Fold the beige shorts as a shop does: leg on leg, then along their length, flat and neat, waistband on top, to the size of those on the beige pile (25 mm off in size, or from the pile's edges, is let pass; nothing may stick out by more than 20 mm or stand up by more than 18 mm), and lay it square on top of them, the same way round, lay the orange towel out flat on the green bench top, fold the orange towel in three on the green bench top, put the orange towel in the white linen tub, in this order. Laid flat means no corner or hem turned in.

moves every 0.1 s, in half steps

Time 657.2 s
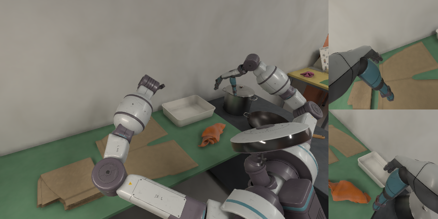C532 R607663571500600500426500568119t521486652i530630654m506630655e715668512 L466667500499600500574501433119t522514652i530370654m506370654e456657379

hold
B501501499
B502505496
B504511492
B506516488
B508521485
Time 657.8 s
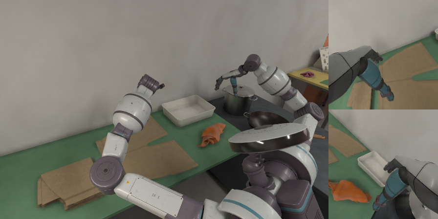C532 R608663569500600500428500569119t521486652i530630654m506630655e714668508 L466667501499600500573501431119t522514652i530370654m506370654e453657381

B510525482
B512529479
B513532476
B514535474
B515536473
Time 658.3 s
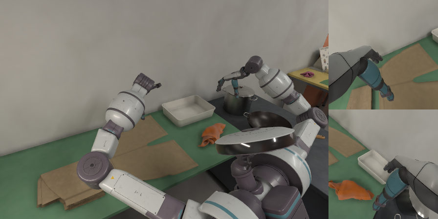C532 R609663564500600500433500574119t521486652i530630654m506630655e710668494 L462667506499600500568501426119t522514652i530370654m506370654e440657387

B516537472
B516538472
B516538472
B515536473
B514534474
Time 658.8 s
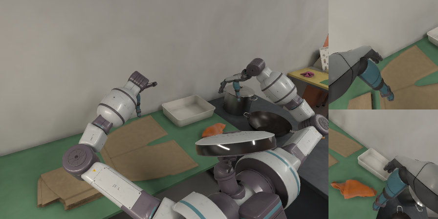C532 R610663555500600500441500581119t521486652i530630654m506630655e703668476 L458667513499600501560501420119t522514652i530370654m506370654e424657397

B513531476
B511528479
B510524482
B508520485
B506515489
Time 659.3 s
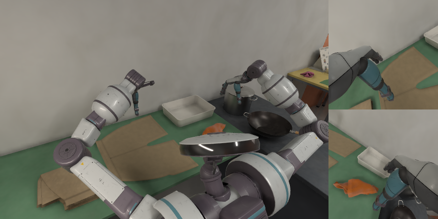C532 R610663549500600500447500585119t521486652i530630654m506630655e698668463 L455667518499600501553501415119t522514652i530370654m506370654e413657406

B504510493
hold
hold
hold
hold
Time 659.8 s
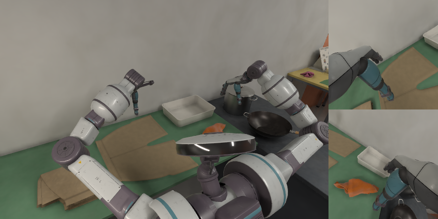C532 R610663548500600500449500586119t521486652i530630654m506630655e697668461 L455667520499600501552501414119t522514652i530370654m506370654e411657407

hold
hold
hold
R502500502
R504500502
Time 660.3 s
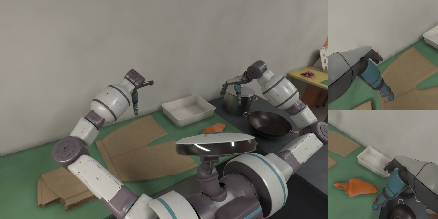C532 R610663548500600500449500586119t521486652i530630654m506630655e697668461 L455667520499600501552501414119t522514652i530370654m506370654e411657407

R506500504
R508500508502502502500
R512500510
R514500512502504502500
R516500514504504502500
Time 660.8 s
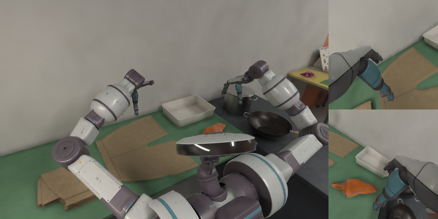C532 R612663549499600501450499586119t521486652i530630654m506630655e697670461 L455667520499600501552501414119t522514652i530370654m506370654e411657407

R518500516504504502500
R520500518504504502500
R522500520504504502500
R524500522504504502500
R524502524504506502500
